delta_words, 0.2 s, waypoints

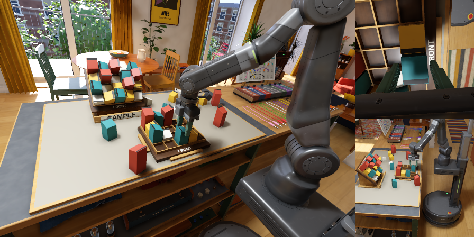R 80 404 594, 0 100 0, 49 0 -87, 54. Base. Camera 515, 7 51 85, 99 -14 0

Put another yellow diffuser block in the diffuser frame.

R up 28 away 2 tipaway 0 open 18 B500500500
